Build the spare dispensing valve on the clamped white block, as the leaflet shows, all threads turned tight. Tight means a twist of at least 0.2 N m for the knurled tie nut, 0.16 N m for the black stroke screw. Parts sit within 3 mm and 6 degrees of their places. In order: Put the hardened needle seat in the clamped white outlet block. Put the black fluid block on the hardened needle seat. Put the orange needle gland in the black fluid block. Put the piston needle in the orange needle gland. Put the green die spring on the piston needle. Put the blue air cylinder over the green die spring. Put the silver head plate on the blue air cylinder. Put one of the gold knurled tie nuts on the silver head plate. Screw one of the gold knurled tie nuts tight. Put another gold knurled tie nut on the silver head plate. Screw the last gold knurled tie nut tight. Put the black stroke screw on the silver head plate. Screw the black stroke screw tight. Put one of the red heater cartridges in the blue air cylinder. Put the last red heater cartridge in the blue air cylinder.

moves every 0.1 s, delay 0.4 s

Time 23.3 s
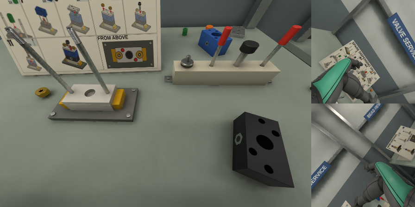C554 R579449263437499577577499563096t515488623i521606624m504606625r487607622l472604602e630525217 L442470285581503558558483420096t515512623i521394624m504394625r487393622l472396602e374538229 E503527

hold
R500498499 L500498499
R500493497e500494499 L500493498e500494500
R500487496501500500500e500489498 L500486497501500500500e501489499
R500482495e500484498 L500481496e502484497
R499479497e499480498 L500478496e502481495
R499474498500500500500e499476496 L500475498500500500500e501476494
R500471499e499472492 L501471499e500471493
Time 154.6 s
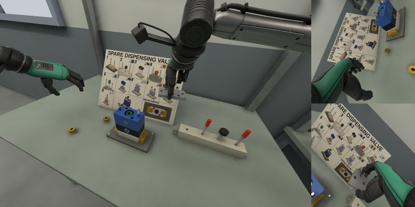C536 R513542336500600500510500599044t515518624i524577625m507577625r490543556l478541551e597504291 L410558349490592537413510451070t515495625i521411626m504411625r488410622l472409609e395556251 E484522

R454505485500510501500e447492504
R468511489500507500500
R485515494500503500500
R497513499
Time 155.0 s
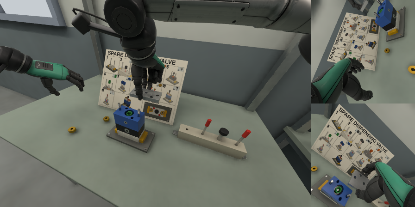C536 R491540329499600500527500596044t515518624i524577625m507577625r490543556l478541551e573494297 L410558349490592537413510451070t515495625i521411626m504411625r488410622l472409609e395556251 E484522

hold
hold
R500499499
hold
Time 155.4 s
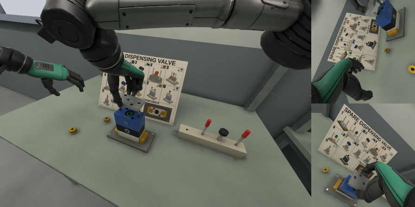C536 R480545325499600500536500593044t515518624i524577625m507577625r490543556l478541551e556493299 L410558349490592537413510451070t515495625i521411626m504411625r488410622l472409609e395556251 E484522

R500500499500500499500
R500502499499500498500
R499503499499499498500
R499504499499499498500
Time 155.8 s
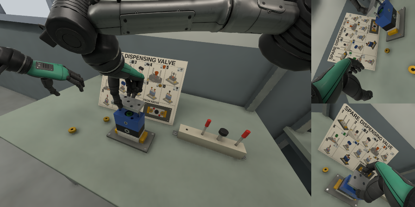C536 R480546325499600500535500594044t515518624i524577625m507577625r490543556l478541551e556493299 L410558349490592537413510451070t515495625i521411626m504411625r488410622l472409609e395556251 E484522

R499503499
R500502499
R500502500
R501502500
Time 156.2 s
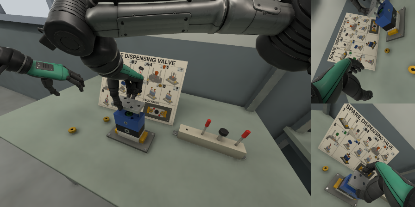C536 R480548325501600499535500594044t515518624i524577625m507577625r490543556l478541551e555494299 L410558349490592537413510451070t515495625i521411626m504411625r488410622l472409609e395556251 E484522

R500503500t504531491i498484497m499483494
R500503499
R500504499
R500505499
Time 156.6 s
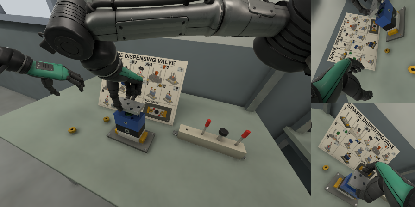C536 R479549325502600499535500594044t515518624i524577625m507577625r490543556l478541551e554494299 L410558349490592537413510451070t515495625i521411626m504411625r488410622l472409609e395556251 E484522

R500505499
R500505499
R500504499t502531491m500484495
R500505500
